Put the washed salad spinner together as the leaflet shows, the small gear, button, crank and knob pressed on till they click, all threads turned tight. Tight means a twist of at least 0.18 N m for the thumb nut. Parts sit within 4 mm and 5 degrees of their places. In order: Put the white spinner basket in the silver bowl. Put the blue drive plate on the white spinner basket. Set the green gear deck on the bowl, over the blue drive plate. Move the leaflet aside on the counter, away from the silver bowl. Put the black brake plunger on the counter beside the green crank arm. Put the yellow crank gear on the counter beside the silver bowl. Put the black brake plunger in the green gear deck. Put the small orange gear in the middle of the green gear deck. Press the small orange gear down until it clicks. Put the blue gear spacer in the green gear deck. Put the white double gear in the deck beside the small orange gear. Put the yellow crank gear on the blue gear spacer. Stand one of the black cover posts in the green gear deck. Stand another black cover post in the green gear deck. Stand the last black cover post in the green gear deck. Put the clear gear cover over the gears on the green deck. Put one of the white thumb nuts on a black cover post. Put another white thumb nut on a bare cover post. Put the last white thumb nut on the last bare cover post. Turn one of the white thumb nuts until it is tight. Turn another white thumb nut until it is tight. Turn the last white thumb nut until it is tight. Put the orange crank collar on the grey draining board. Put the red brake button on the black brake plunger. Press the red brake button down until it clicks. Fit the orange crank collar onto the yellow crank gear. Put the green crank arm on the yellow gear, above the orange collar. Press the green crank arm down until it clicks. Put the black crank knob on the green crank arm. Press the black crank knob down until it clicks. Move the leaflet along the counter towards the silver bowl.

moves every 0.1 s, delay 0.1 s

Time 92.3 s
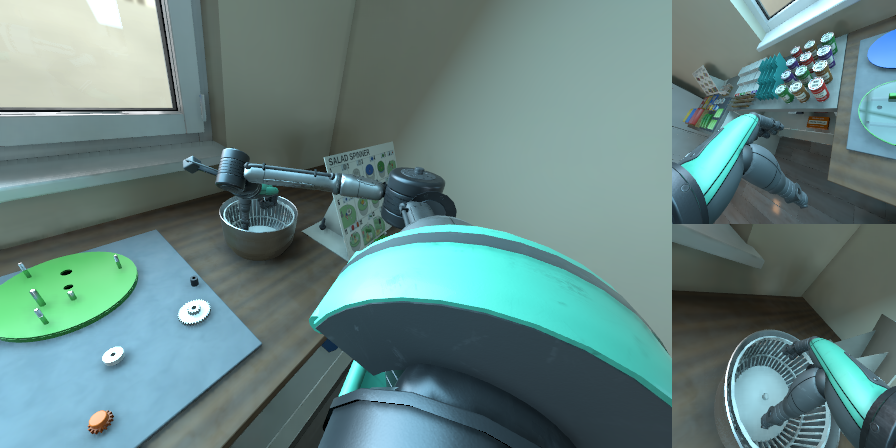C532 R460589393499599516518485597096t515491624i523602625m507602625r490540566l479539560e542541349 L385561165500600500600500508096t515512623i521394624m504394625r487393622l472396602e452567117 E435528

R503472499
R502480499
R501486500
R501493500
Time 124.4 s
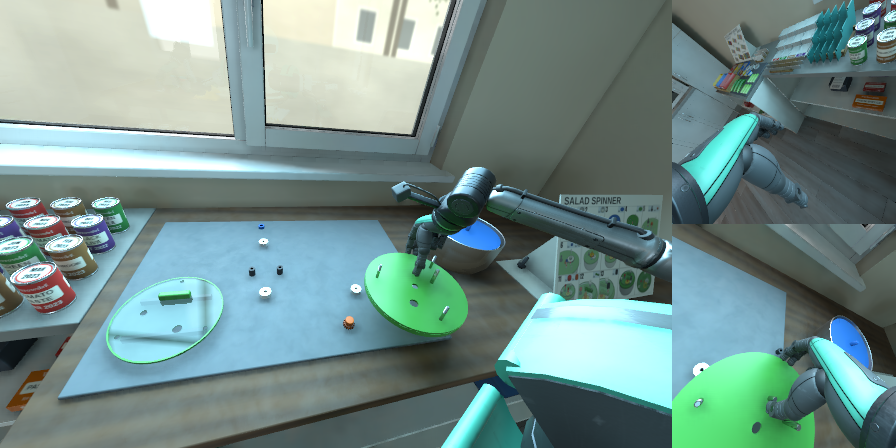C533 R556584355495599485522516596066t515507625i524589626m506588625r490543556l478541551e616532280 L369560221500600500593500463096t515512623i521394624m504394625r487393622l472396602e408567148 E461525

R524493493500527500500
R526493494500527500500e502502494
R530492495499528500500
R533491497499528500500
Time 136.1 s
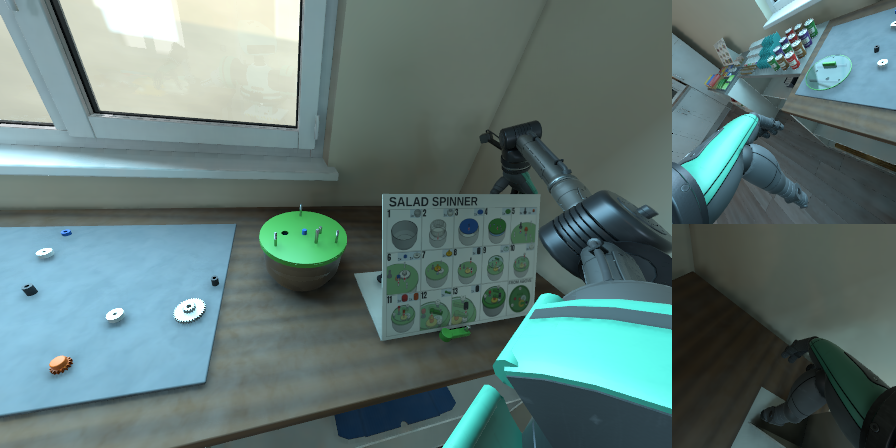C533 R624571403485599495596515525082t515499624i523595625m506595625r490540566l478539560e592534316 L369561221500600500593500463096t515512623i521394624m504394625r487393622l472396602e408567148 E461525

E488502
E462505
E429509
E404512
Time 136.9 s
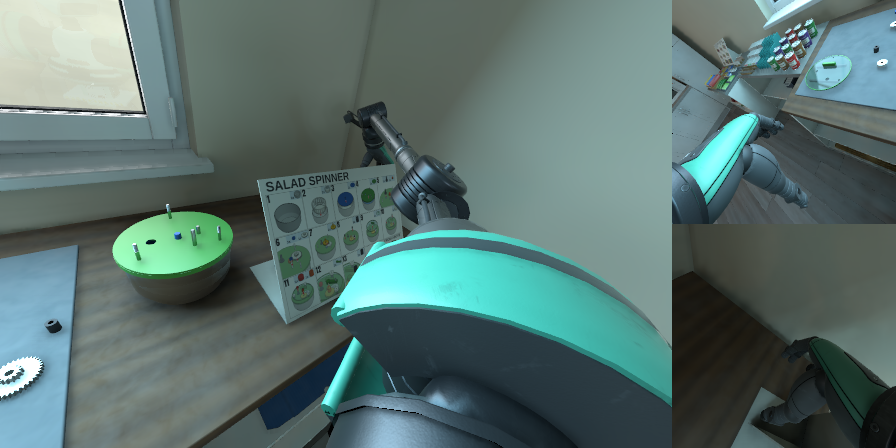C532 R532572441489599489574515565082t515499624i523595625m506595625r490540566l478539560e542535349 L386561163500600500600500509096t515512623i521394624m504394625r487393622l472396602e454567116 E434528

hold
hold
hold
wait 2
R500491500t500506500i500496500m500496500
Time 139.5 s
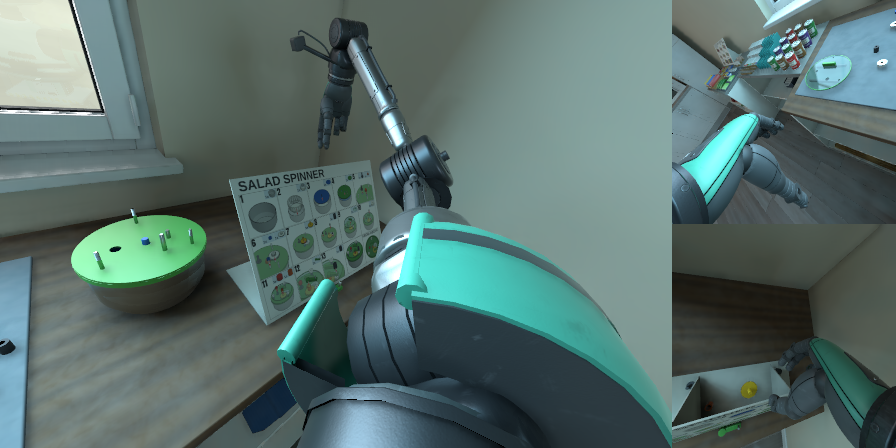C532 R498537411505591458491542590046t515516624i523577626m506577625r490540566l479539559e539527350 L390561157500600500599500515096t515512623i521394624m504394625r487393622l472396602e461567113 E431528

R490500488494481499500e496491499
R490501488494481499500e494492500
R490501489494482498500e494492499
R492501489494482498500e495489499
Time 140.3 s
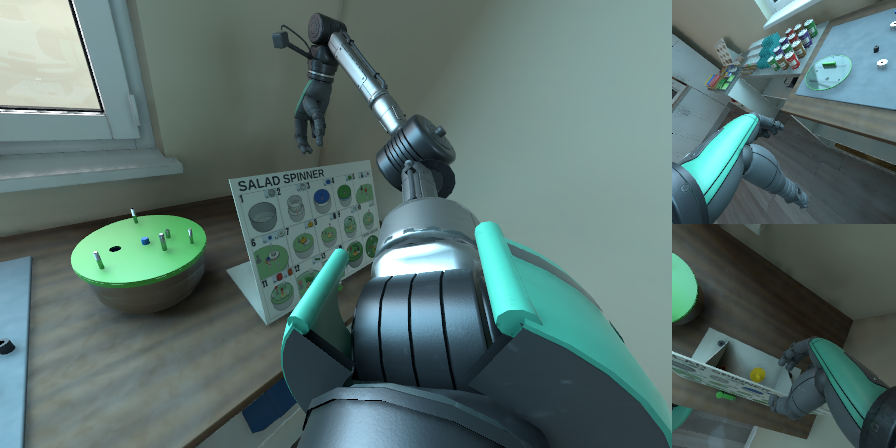C532 R492537401534582454451557566046t515516624i523577626m506577625r490540566l479539559e536520349 L390561157500600500599500515096t515512623i521394624m504394625r487393622l472396602e461567113 E431528

R494507490498492498500
R496504494
R499502498
hold
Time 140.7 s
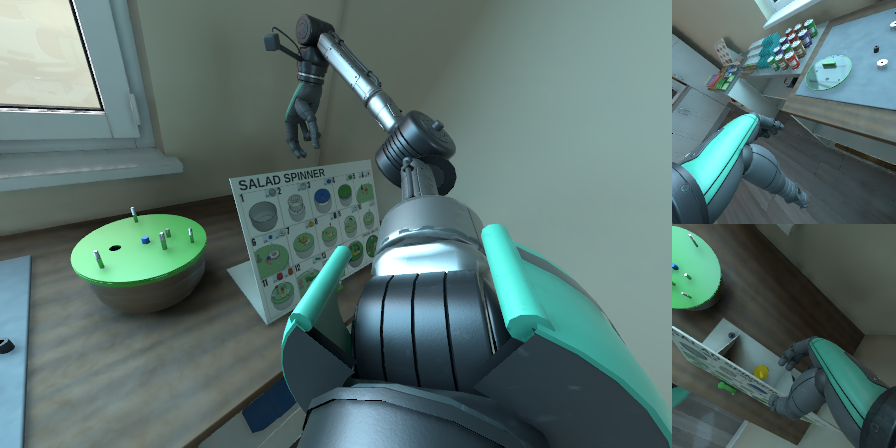C532 R490539397543580457444561557046t515516624i523577626m506577625r490540566l479539559e535519349 L390561157500600500599500515096t515512623i521394624m504394625r487393622l472396602e461567113 E431528

hold
hold
hold
R500499501
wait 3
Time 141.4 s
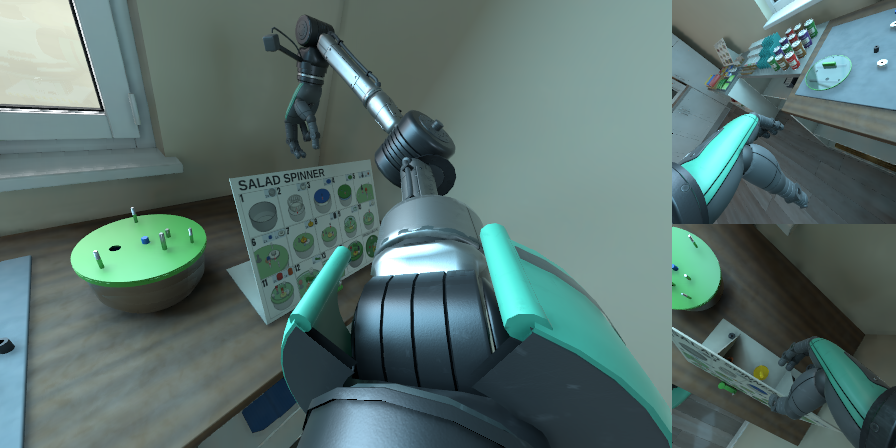C532 R489539397542580457444560557046t515516624i523577626m506577625r490540566l479539559e535519349 L390561157500600500599500515096t515512623i521394624m504394625r487393622l472396602e461567113 E431528

R500501500
L500497500
Re503497500 L500495500e499499503
L501493500e499498504
Re505492499 L501491500e501494503
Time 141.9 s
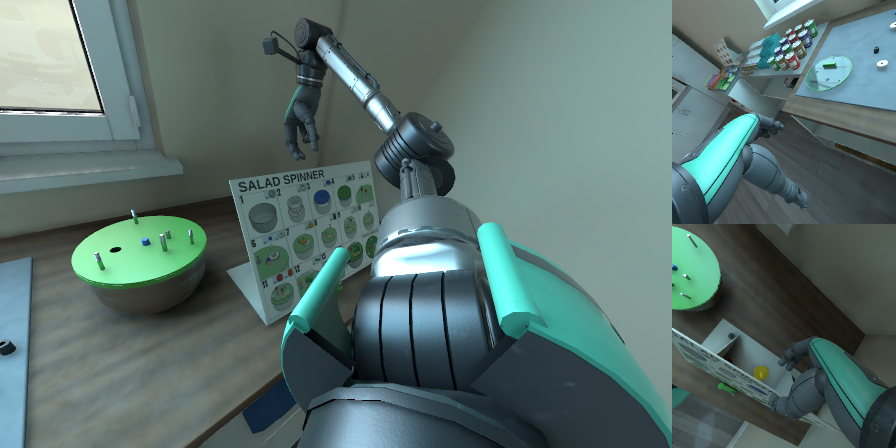C531 R489541398542580457444560557046t515516624i523577626m506577625r490540566l479539559e535521349 L390561157500600500599500515096t515512623i521394624m504394625r487393622l472396602e460568114 E431528

Re505493499 L501491500500500500500e501491501
R500500500e506490499 L500487500e501488501
Re506490499 L500486500e501487501
Re506488499 L500484500e501484500
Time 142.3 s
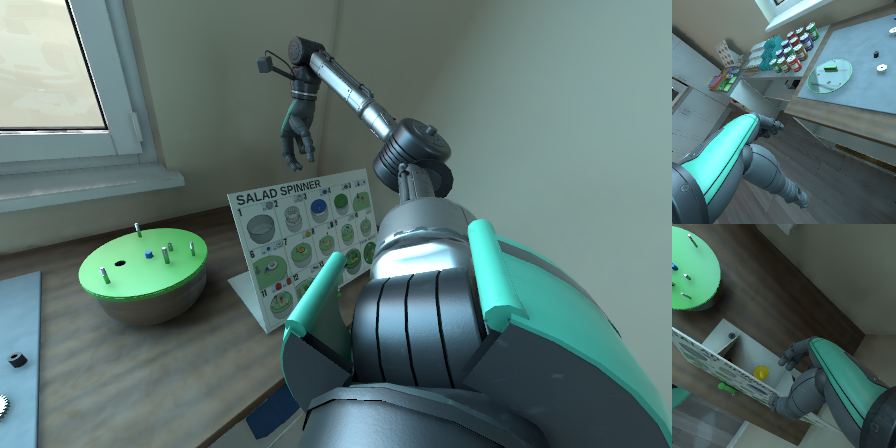C531 R486546399543580457444561557046t515516624i523577626m506577625r490540566l479539559e534523350 L387562158499600500599501515096t515512623i521394624m504394625r487393622l472396602e457570116 E431528

Re507486498 L501483500e501483500
Re507485498 L501481500e502481500
Re507483498 L500479500e502479500
Re507482498 L500479500e502478500
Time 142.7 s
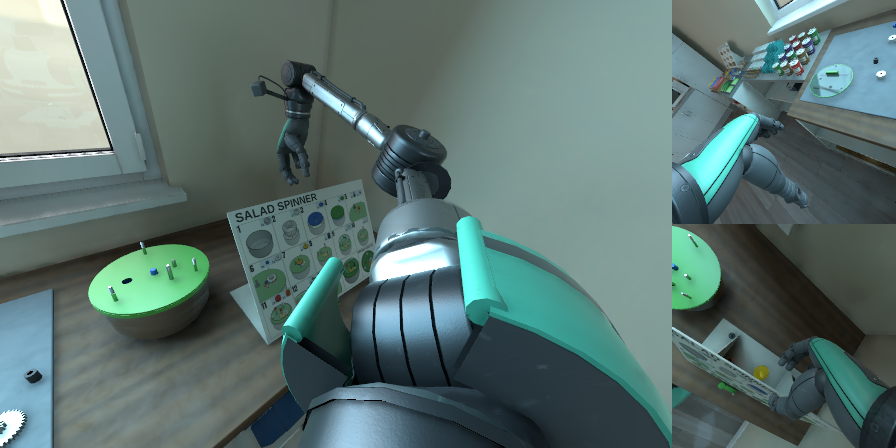C530 R482555400543580457444561557046t515516624i523577626m506577625r490540566l479539559e532525351 L384563159499600500599501515096t515512623i521394624m504394625r487393622l472396602e454571117 E431528

Re507482498 L500479500e502479500
Re506482498 L500477500e502478500
Re506481498 L500477500e501477500
Re505481498 L500477500e501477500
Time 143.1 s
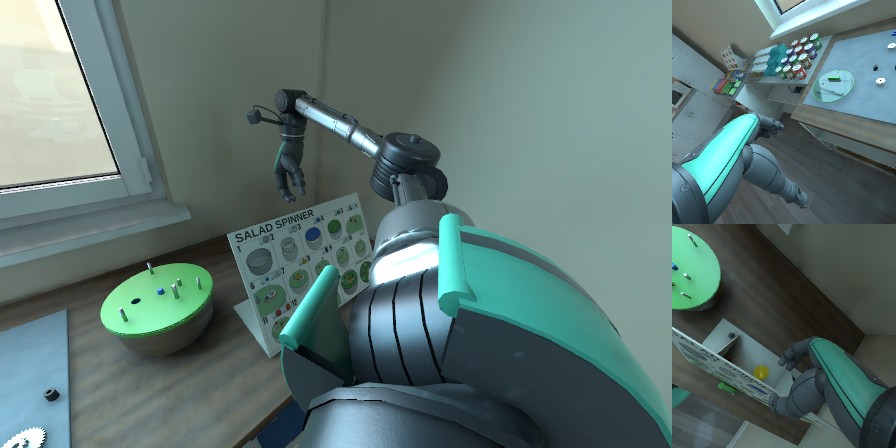C530 R478565402543579457444561556046t515516624i523577626m506577625r490540566l479539559e530527352 L380563160499600500599501516096t515512623i521394624m504394625r487393622l472396602e451572119 E431528

Re504480499 L500477500e500477500
R501500500e504481499 L500476500e500477500
Re504482499 L500477500e500478501
Re503481499 L500477500e500477501
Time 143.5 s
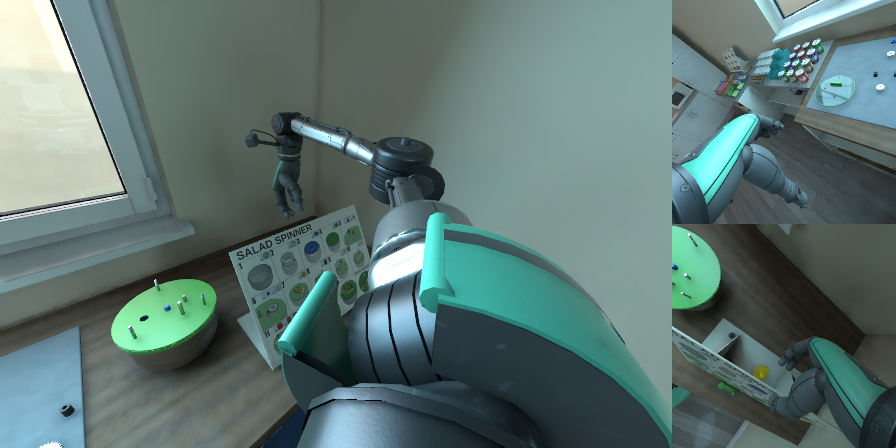C529 R474574403543579457444561556046t515516624i523577626m506577625r490540566l479539559e528528353 L377563162499600500599501516096t515512623i521394624m504394625r487393622l472396602e448571120 E431528

Re502480499 L500477501e500478501
Re501481499 L499478500e500479501
R500499500e501481499 L499480500e501480501
Re501481499 L500481500e501480502
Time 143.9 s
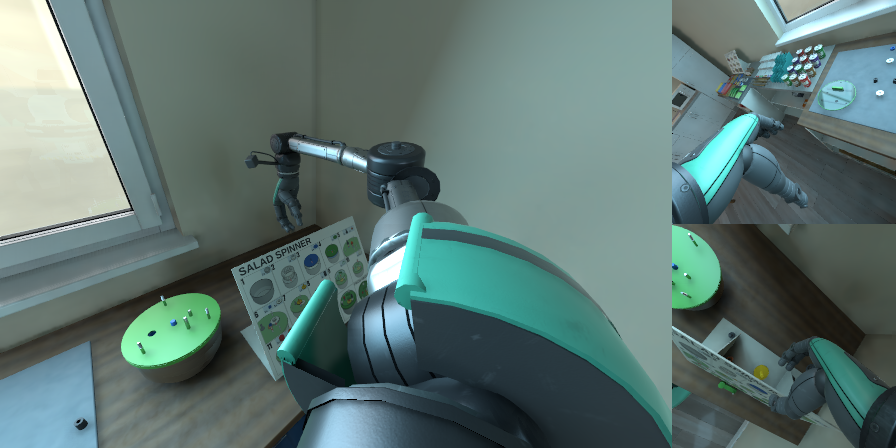C529 R472584404543579457444561556046t515516624i523577626m506577625r490540566l479539559e526530354 L374563162499600500599501516096t515512623i521394624m504394625r487393622l472396602e445572121 E431528

R500499500e500480499 L500482500e502482502
Re499481499 L500483500e503483502
Re499482500 L500485500e503484502
R500499500e499485500 L500487500e502486502
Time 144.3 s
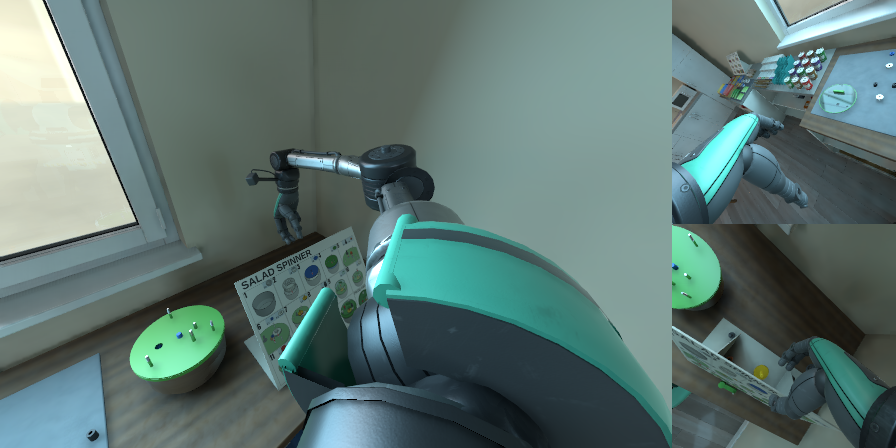C528 R470593405543579457444561556046t515516624i523577626m506577625r490540566l479539559e523531354 L372565163499600500599501516096t515512623i521394624m504394625r487393622l472396602e444573123 E431528

Re500489500 L500489500e500490502
Re500492500 L500491500e499492502
R500499500 L500492501e498494502
L500494500e499496502
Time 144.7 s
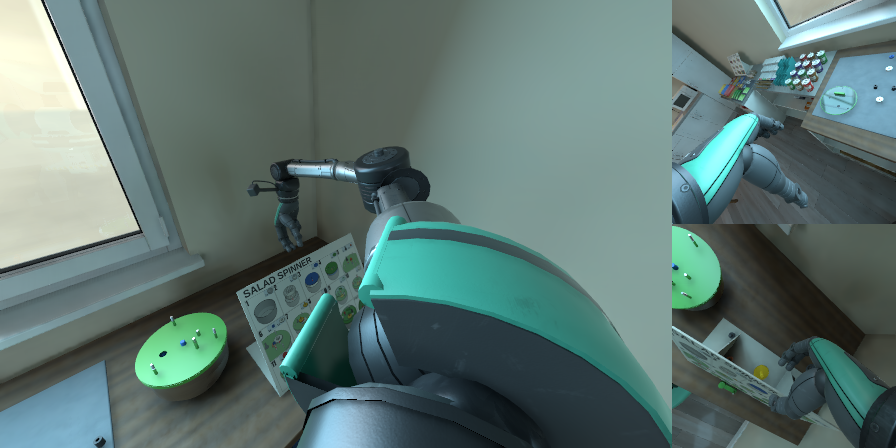C528 R469598405543579457444561556046t515516624i523577626m506577625r490540566l479539559e522531354 L371566164499600500599501516096t515512623i521394624m504394625r487393622l472396602e444574124 E431528

L500496500e499498502
Le499499502
hold
hold
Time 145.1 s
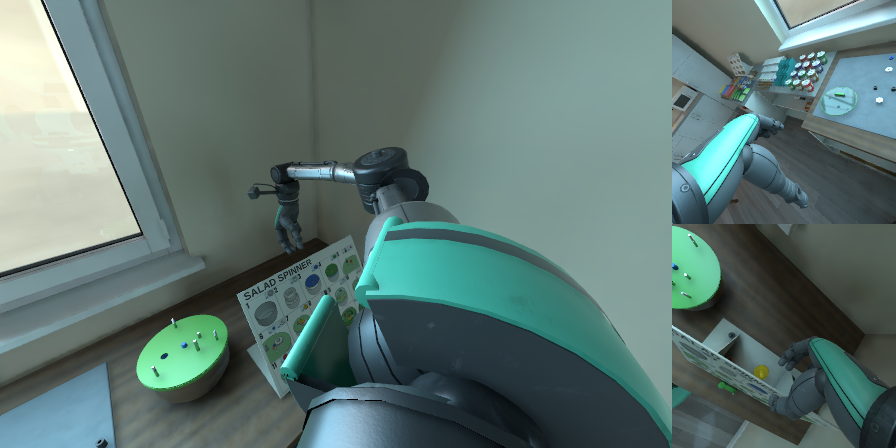C528 R469600405543580457444561556046t515516624i523577626m506577625r490540566l479539559e521531354 L371567164499600500599501516096t515512623i521394624m504394625r487393622l472396602e443574125 E431528

R501500500
R505503499
R509507497
R511510496e518511499
R512511495e518513499
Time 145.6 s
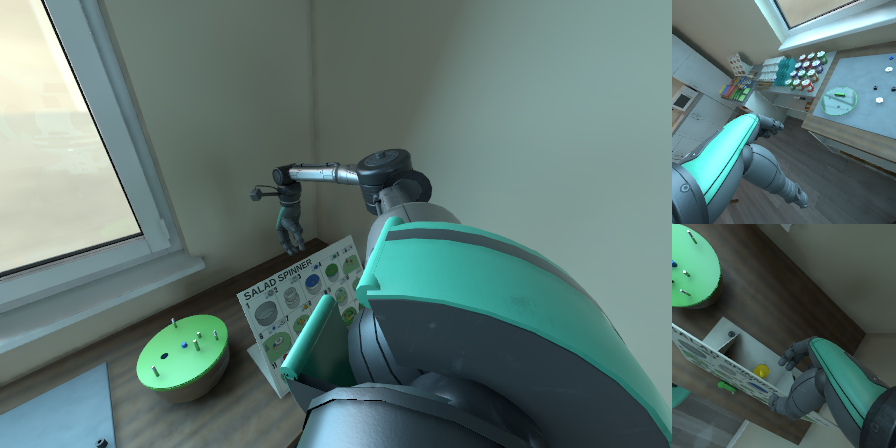C528 R471601404543580457444561556046t515516624i523577626m506577625r490540566l479539559e523532354 L371567164499600500599501516096t515512623i521394624m504394625r487393622l472396602e443575125 E431528

R512512494501501500500
R509512493
R506510494
R504507495
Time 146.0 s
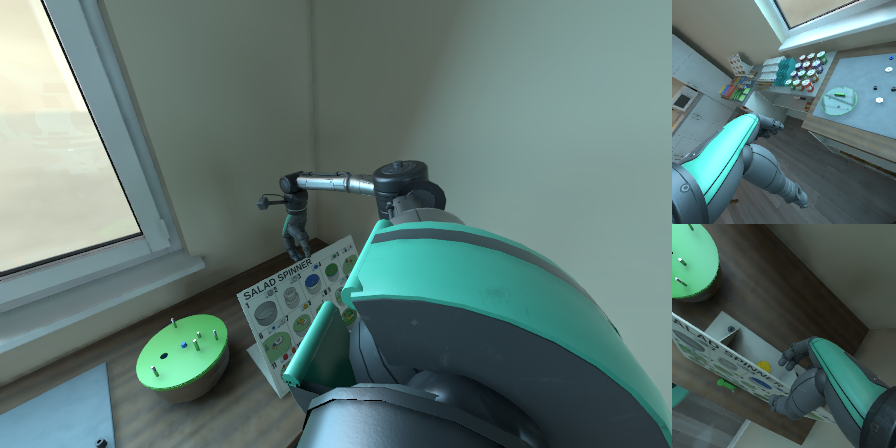C528 R475606402542580457444560557046t515516624i523577626m506577625r490540566l479539559e530537354 L371566164499600500599501516096t515512623i521394624m504394625r487393622l472396602e443574125 E431528

R502504498
R501501499
hold
R500499500t500503500i500497500m500498500
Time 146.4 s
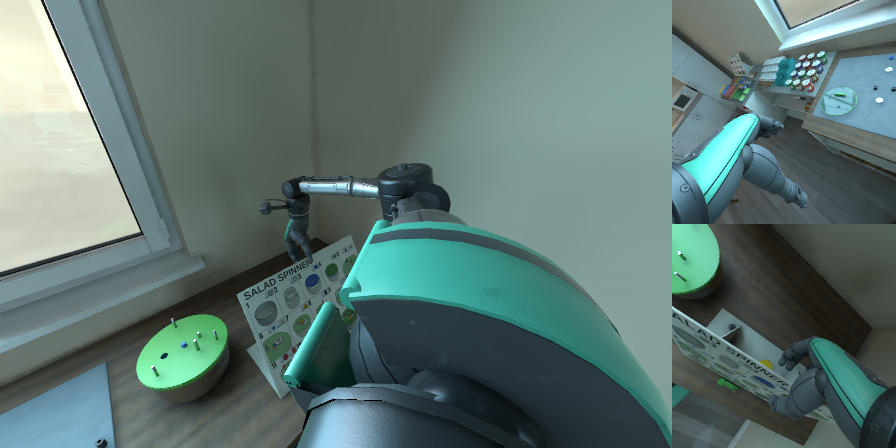C528 R476608401542580457444560557046t515516624i523577626m506577625r490540566l479539559e532537353 L371566164499600500599501516096t515512623i521394624m504394625r487393622l472396602e443574125 E431528

Rt500505500i500495500m500496500
Ri500495500m500496500
Rt500504500i500495500m500496500
Rt500503500i500495500m500496500
Rt500503500i500495500m500496500
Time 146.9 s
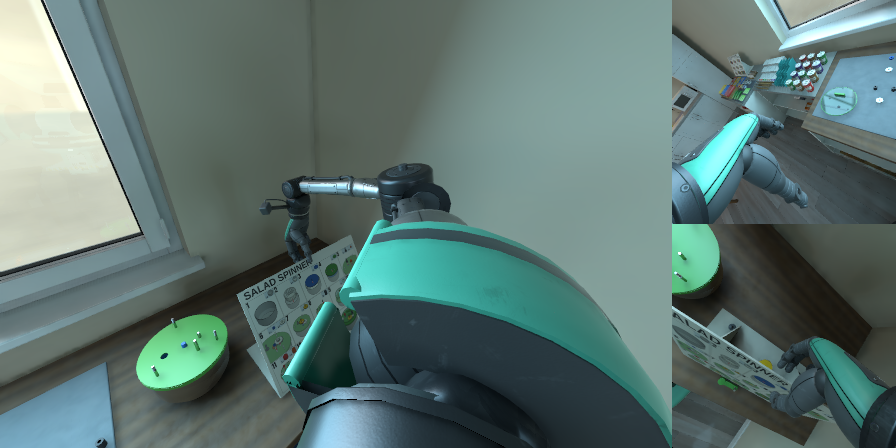C528 R476608401542580457444560557037t515521624i523572626m506573625r490540566l479539559e532537353 L371566164499600500599501516096t515512623i521394624m504394625r487393622l472396602e443574125 E431528

Rt500503500i500495500m500496500
Rt500504500i500495500m500496500
Ri500495500m500496500
Rt500504500i500494500m500496500
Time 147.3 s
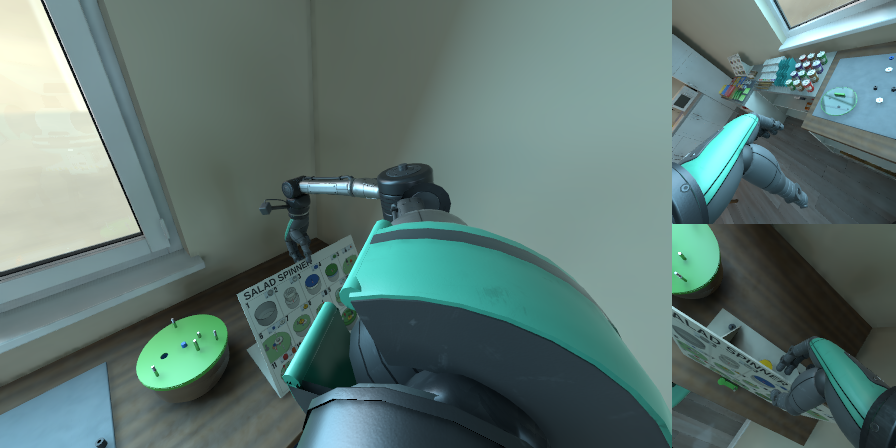C528 R476608401542580457444560557028t515524624i523566626m506568625r490540566l479539559e532537353 L371566164499600500599501516096t515512623i521394624m504394625r487393622l472396602e443574125 E431528

Rt500504500i500494500m500496500
Rt500504500i500494500m500496500
Rt500504500i500494499m500496500
Rt500504500i500494499m500496500
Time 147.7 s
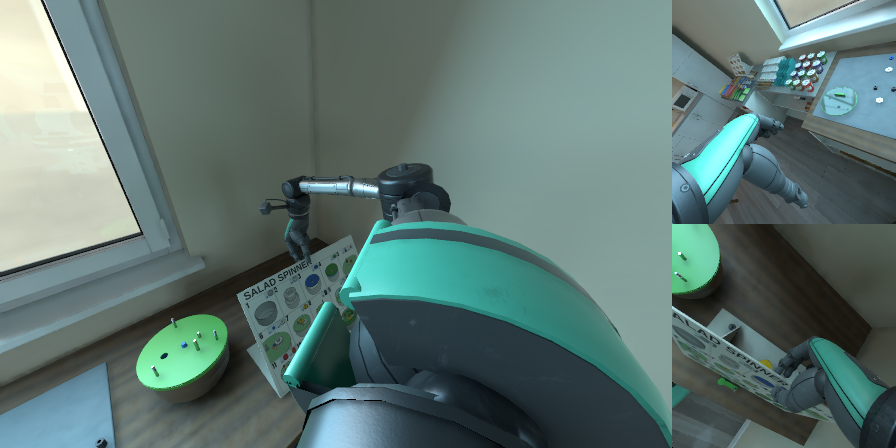C528 R476608401542580457444560557017t515529624i523559626m506563625r490540566l479539559e532537353 L371566164499600500599501516096t515512623i521394624m504394625r487393622l472396602e443574125 E431528

Rt500504500i500497500m500496500
Rt500504500i501500500m500496500
Rt500504500i500501500m501496500
Rt500504500m501496500
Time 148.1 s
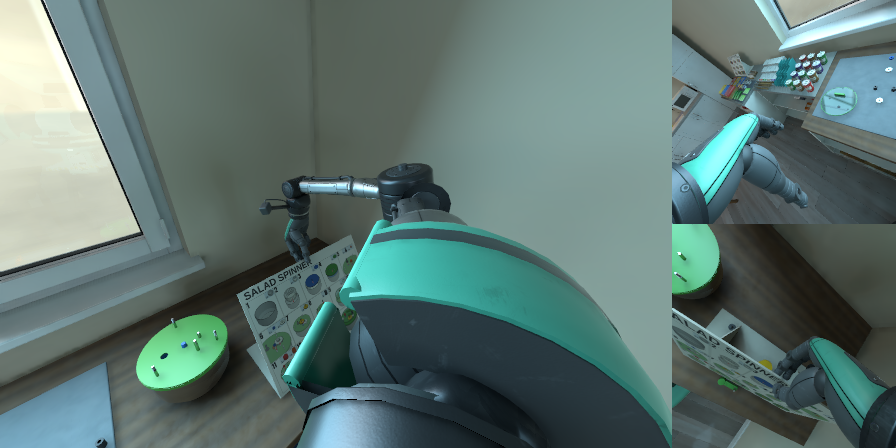C528 R476608401542580457444560557009t515533624i524556626m506559625r490540566l479539559e532537353 L371566164499600500599501516096t515512623i521394624m504394625r487393622l472396602e443574125 E431528

Rt500504500m500496500
Rt499504500m499500500
Rt499504500m500501500
Rt500504500
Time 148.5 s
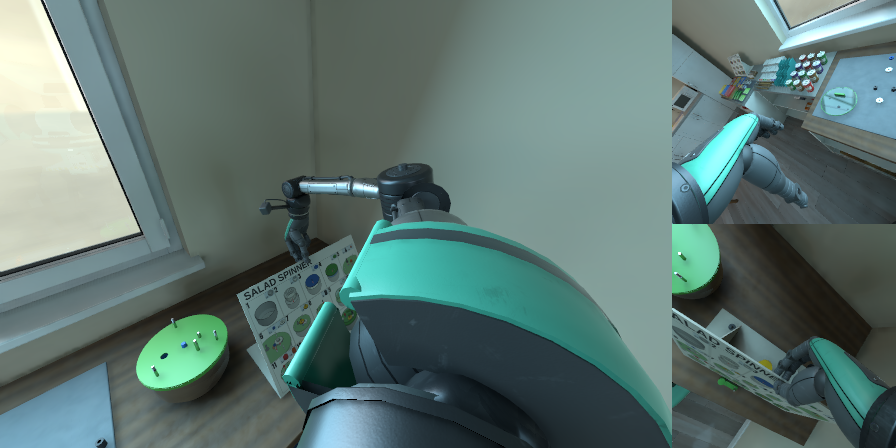C528 R476608401542580457444560557003t515538624i524557626m506556626r490540566l479539559e532537353 L371566164499600500599501516096t515512623i521394624m504394625r487393622l472396602e443574125 E431528

Rt500503500i500499500m500499500
Rt501511496i499493498m499493497r500500499l500500499
Rt503523489i497486495m499487494r500500497l500500498
Rt505531482i496482491m499483490l500500497
Rt504530483i496483492m499484491r500500497
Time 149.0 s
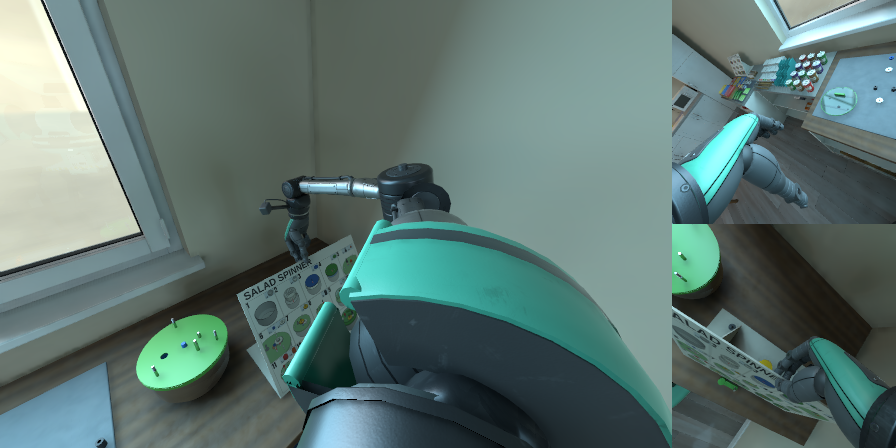C528 R476608401542580457444560557000t515542624i524555626m506555625r490540564l479539558e532537353 L371566164499600500599501516096t515512623i521394624m504394625r487393622l472396602e443574125 E431528

Rt504531483i496483492m499484491r500500497l501501497
R500497500r500500497
R500496500r500500497l501501498
R500494500m498485492r500500497l500500498
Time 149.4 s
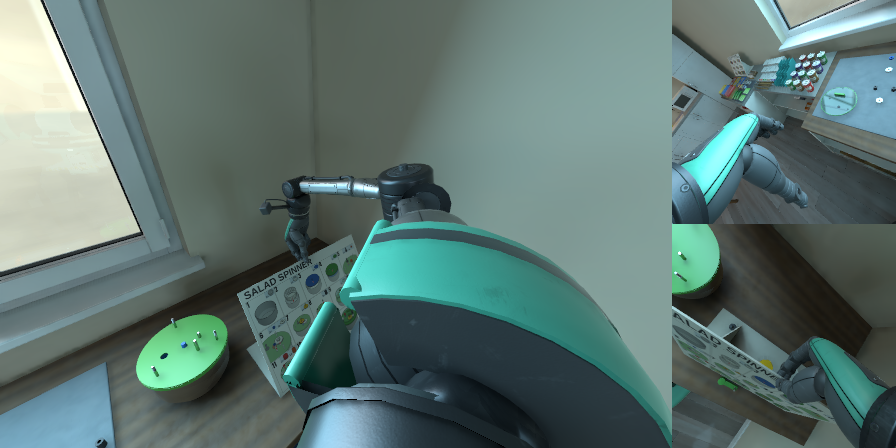C528 R476608401542580457444560557000t514542623i518554625m507554624r490540561l479540555e532537353 L371566164499600500599501516096t515512623i521394624m504394625r487393622l472396602e443574125 E431528

R500492500
R500489500r500501497l500500498
R500486500
R499484499
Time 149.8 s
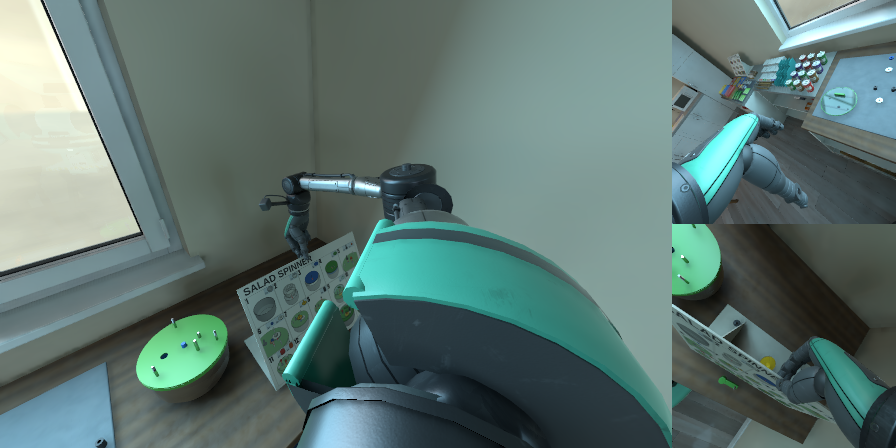C528 R476605401542580458444560558000t513542623i517554625m505554624r490541558l479540552e533537353 L371566164499600500599501516096t515512623i521394624m504394625r487393622l472396602e443574125 E431528

R499483499i502482492r500501499l500501499
R499481500
R500481500
R500482499t502532483i497485493r499501499l500501499
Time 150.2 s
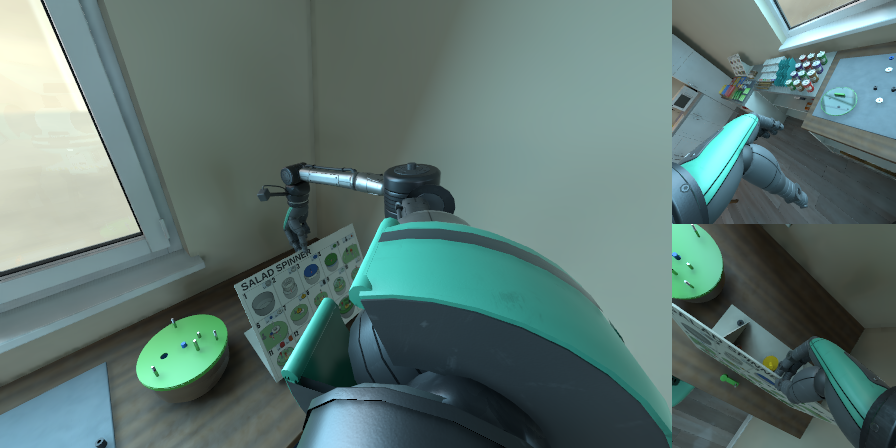C528 R476598401542580458444559558000t515541624i524554625m506554624r490542557l478541551e534537353 L371566164499600500599501516096t515512623i521394624m504394625r487393622l472396602e443574125 E431528

R500484499i496487494
R500487500
R500490500i498485494r500501500
R500492500
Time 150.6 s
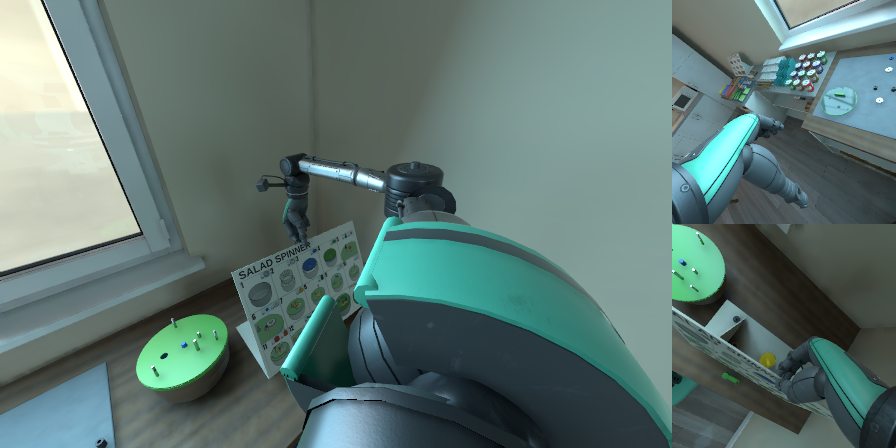C528 R476593401542580458444559558000t514542624i522554625m506554625r490542556l478542551e534537353 L371566164499600500599501516096t515512623i521394624m504394625r487393622l472396602e443574125 E431528

R500494499
hold
hold
R500498500499500500500
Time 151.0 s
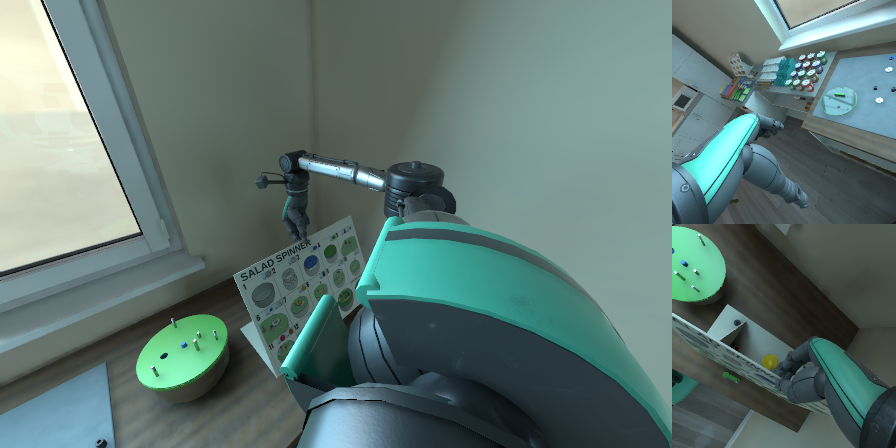C528 R476591401542580458444560558000t514541624i522554625m506554625r490543556l478542551e534536353 L371566164499600500599501516096t515512623i521394624m504394625r487393622l472396602e443574125 E431528

hold
hold
hold
hold
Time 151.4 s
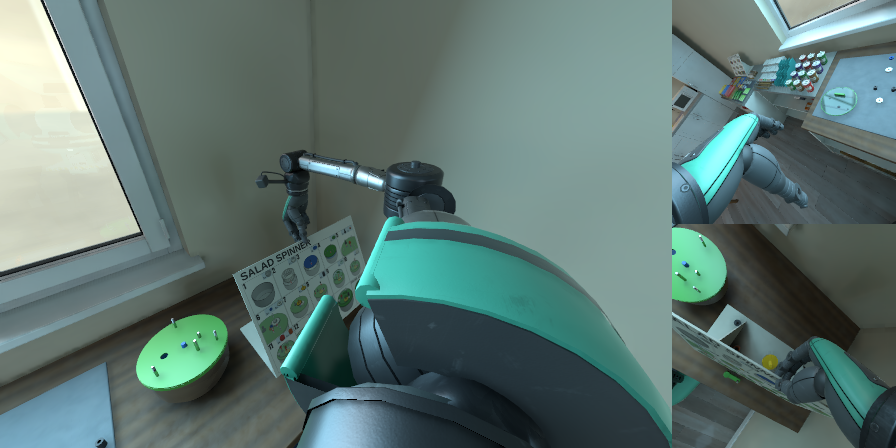C528 R476591401542580457444560557000t514541624i522554625m506554625r490543556l478542551e534536353 L371566164499600500599501516096t515512623i521394624m504394625r487393622l472396602e443574125 E431528

R500499499
hold
R500499499
hold
